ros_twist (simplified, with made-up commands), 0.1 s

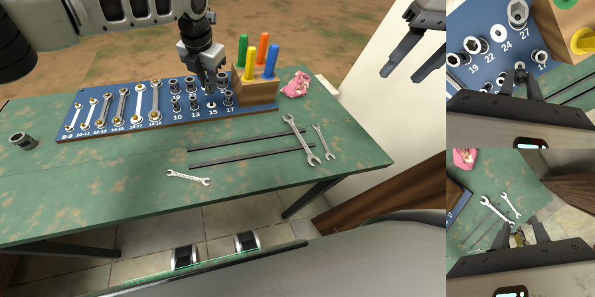R 330 -409 215, 0 0 -100, -51 -86 0, 43. L 545 -65 94, 14 -14 -98, -71 -71 0, 24. Base. Head -12 55. Camera 111 -16 389, 56 -12 -82, -21 -98 0

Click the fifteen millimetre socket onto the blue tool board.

right_twist: {linear: {x: 0.000, y: 0.000, z: 0.000}, angular: {x: 0.00, y: 0.00, z: 0.00}}
right_gripper: {position: 0.043}
left_twist: {linear: {x: -0.007, y: -0.006, z: -0.099}, angular: {x: 0.00, y: 0.00, z: 0.00}}
left_gripper: {position: 0.014}
cmd_vel: {linear: {x: 0.000, y: 0.000}, angular: {z: 0.00}}
head: {pan: 0.00, tilt: 0.00}
